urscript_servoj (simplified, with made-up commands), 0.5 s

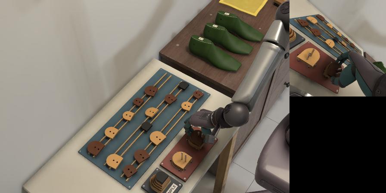R joints 51 82 56 139 27 -68 -71, 391 56 43, 1 0 -100, 100 1 1, 48, tips 15 15 124, 23 78 125, 6 78 125, -10 43 56, -22 41 51. Torso joints 757. Base. Camera 29 710 1211, 42 -46 -78, -79 -61 -6
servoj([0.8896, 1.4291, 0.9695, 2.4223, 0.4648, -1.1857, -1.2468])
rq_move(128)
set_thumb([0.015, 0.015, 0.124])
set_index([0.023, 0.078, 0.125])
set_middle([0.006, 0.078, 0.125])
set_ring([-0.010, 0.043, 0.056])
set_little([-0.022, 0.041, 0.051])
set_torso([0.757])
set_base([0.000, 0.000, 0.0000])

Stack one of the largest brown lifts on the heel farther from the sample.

servoj([0.8911, 1.4485, 0.9489, 2.4155, 0.4299, -1.1889, -1.2405])
rq_move(167)
set_thumb([0.015, 0.028, 0.122])
set_index([0.023, 0.071, 0.124])
set_middle([0.006, 0.072, 0.124])
set_ring([-0.010, 0.043, 0.055])
set_little([-0.021, 0.041, 0.051])
